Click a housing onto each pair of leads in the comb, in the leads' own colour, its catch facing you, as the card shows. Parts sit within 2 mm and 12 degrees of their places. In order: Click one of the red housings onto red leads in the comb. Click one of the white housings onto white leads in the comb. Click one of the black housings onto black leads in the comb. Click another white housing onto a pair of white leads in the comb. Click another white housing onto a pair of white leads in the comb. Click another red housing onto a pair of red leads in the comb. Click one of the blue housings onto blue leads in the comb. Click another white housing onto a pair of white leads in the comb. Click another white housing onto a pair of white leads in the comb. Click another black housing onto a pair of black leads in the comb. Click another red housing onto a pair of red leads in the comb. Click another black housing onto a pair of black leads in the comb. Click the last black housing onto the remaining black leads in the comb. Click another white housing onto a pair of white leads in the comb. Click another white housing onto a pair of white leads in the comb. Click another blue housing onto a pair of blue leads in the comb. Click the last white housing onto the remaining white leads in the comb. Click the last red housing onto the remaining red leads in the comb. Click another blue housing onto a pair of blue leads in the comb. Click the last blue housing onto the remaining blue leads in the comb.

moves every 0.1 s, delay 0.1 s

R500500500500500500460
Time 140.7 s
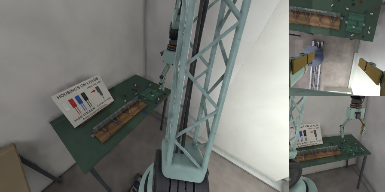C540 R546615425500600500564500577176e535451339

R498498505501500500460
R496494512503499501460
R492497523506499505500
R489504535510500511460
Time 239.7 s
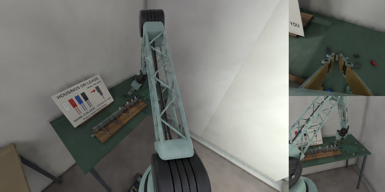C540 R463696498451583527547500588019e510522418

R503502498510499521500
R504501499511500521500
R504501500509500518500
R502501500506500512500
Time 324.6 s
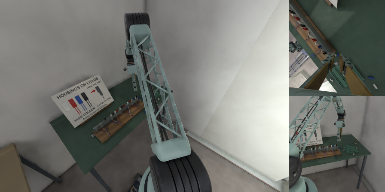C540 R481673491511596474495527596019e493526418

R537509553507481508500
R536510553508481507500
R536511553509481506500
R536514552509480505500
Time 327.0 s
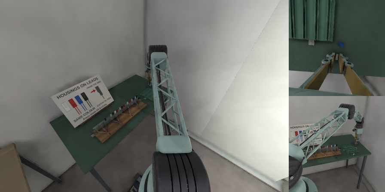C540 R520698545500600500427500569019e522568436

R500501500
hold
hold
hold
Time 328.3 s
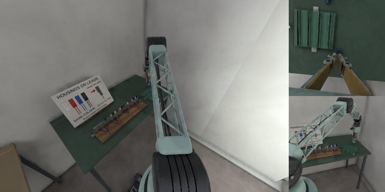C540 R512691536500600499426501567010e519555433

R459493451
R459496451497502500500
R459498450498502500500
R459499450499503501500
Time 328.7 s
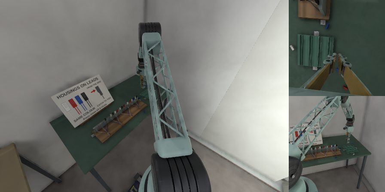C540 R495688516501600497427503568010e508536425

R459501451500502501500
R460504451500502501500
R460506452500502501500
R464507456500502501500
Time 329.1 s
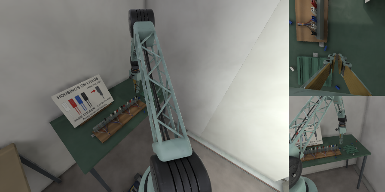C540 R479689496501600500429501571010e497522416

R469509462
R477512472499501501500
R485514481
R493514491
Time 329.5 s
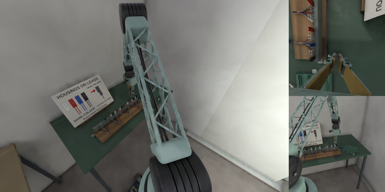C540 R467693481500600501431500572010e488516410

R498511497
R500508500
R500505500
hold
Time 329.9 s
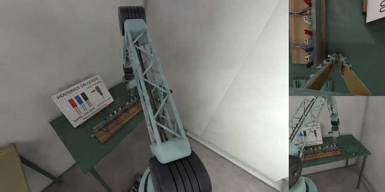C540 R466698480500600500431500572010e486519411

R500501500500500500510
R500501500500500500509
hold
hold
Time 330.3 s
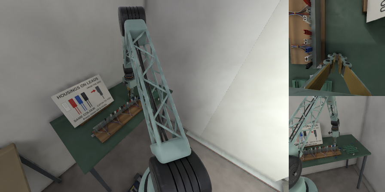C540 R466698480500600500431500572015e486519412

R501500501
R502499501495500505500
R502498502490500510500
R503497503485500516500
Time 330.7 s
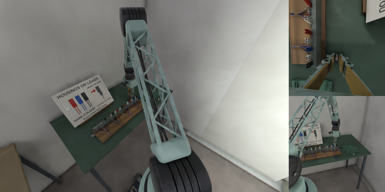C540 R467698480496600496431500572019e488520413

R502497503482500519500
R503498504481500521500
R503499504481500522500
R503500503481500522500
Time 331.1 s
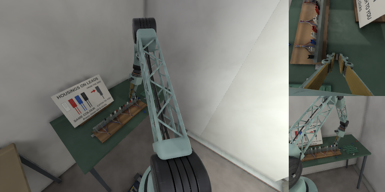C540 R468696481474593473430501572019e501531421

R504501504481501522500
R503502503481501522500
R503503503481501521500
R502503502484501518500
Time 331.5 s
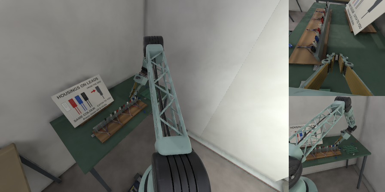C540 R469696483452574452430501571019e514554432

R502503501488501514500
R501501499493501509500
hold
hold
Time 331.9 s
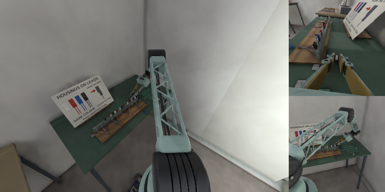C540 R470697483442558443430501572019e521575437

hold
R500500500500500501481
hold
hold
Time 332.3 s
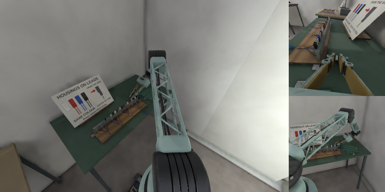C540 R470697483441557443430500572015e522577438

hold
hold
R500498500
R499494500
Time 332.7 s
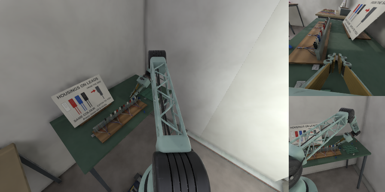C540 R470697483441557443430500572010e522577438

R498487498500501498500
R496481494500502496500
R492478489499505490500
R488478484499507484500
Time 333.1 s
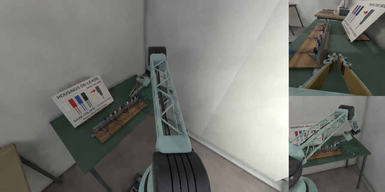C540 R468692482441559445433502574010e521570437

R484479479499509479500
R482480475500511476500
R479480470500512474500
R476481466501513474500
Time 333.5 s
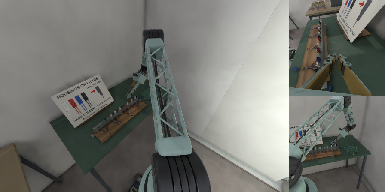C540 R462684472451573452449520583010e513545429

R474482462501514473500
R472483459501515473500
R470484455500515474500
R468485453500516476500
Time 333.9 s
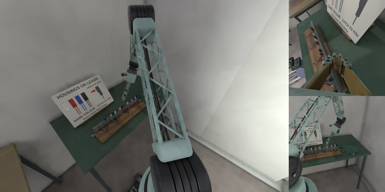C540 R451677457470587462479532592010e497518414

R467487451499516478500
R467488450499516478500
R467490450498516479500
R467491449497516479500
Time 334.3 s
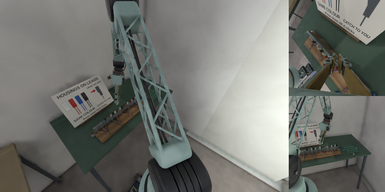C540 R438672436489594468512534593010e479502397

R468494449497516479500
R468496449497515478500
R467497449497514476500
R468499449498513475500
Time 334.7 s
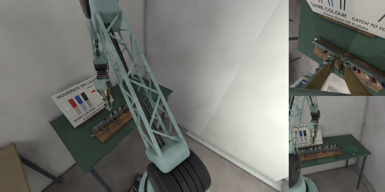C540 R425669415509594466542527587010e460498383

R471502454499511475500
R475504460500509477500
R480506469500507481500
R486507476500505485500
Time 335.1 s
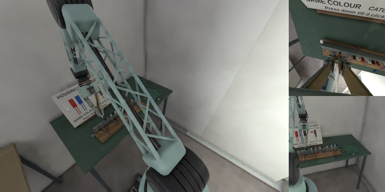C540 R414669398534587464561508579010e439504373

R491508484500503490500
R494508491500501495500
R497505496
R499502499
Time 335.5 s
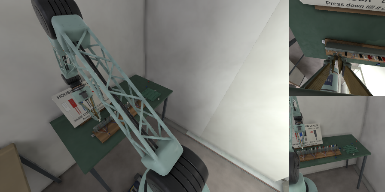C540 R411672392544582464564500577010e428512370

hold
hold
R500503500
R500507500
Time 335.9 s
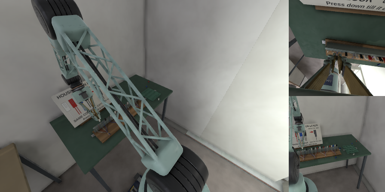C540 R410673392544582463564500577010e428512371

R500509500
R500509500
R500507500
R500506500
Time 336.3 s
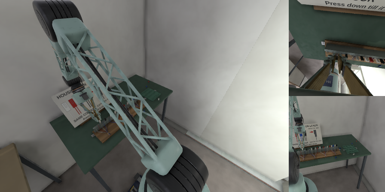C540 R410676392544582463564500577010e427514372

hold
hold
hold
R500505500
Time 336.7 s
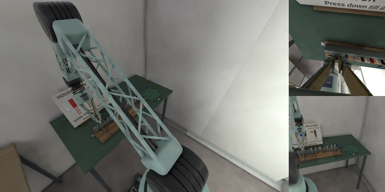C540 R411677391544582463564500577010e426515372

R500510500
R500513500
R500513500
R500511500
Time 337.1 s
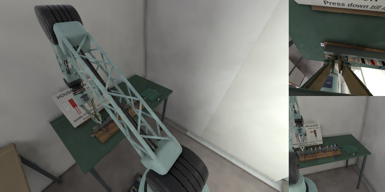C540 R410680392544581463564500577010e425517373

hold
hold
R500502500
R500499500
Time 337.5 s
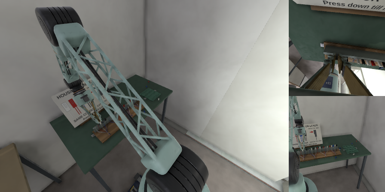C540 R410681392544581463564500577010e425518374

R500498500
R500498500
hold
hold
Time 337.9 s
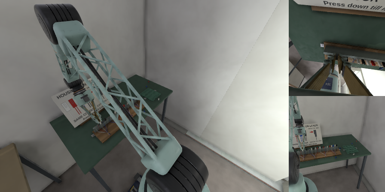C540 R411680391543583464564500577010e426516373

R500498500500500499510
R500498500500500499504
hold
hold
